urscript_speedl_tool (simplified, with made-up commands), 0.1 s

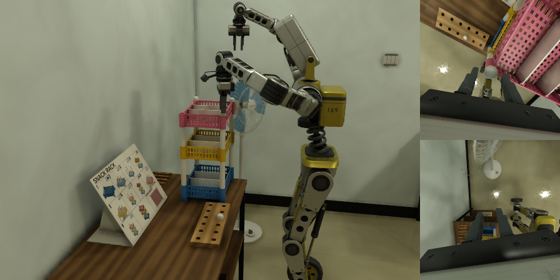R 153 225 2267, -1 98 20, 100 0 2, 27. L 51 418 1675, -3 100 0, -6 -1 100, 48. Base. Camera 867, 0 32 95, 100 1 0

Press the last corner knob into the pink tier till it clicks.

right: speedl(in_tool([0.000, 0.000, 0.000, 0.00, 0.00, 0.00]), a=5)
right: rq_move(192)
left: speedl(in_tool([0.014, -0.160, -0.099, 0.01, 0.06, -0.01]), a=5)
left: rq_move(143)
set_base([0.000, 0.000, 0.00])
